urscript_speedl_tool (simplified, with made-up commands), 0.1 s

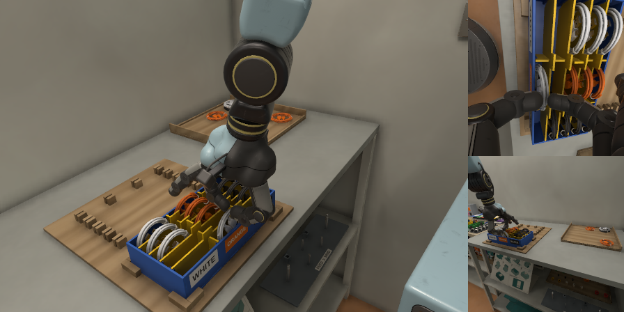R -29 379 477, -20 97 15, -78 -25 58, 5, tips 0 -16 159, 30 105 172, 0 12 160, -30 104 172. Base. Camera 1339, -3 49 87, 100 5 0

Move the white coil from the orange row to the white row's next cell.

speedl(in_tool([0.000, 0.013, -0.094, 0.10, -0.05, 0.02]), a=5)
rq_move(255)
set_thumb([0.000, 0.000, 0.000])
set_index([0.000, 0.000, 0.000])
set_middle([0.000, 0.000, 0.000])
set_ring([0.000, -0.025, 0.009])
set_base([0.000, 0.000, 0.00])
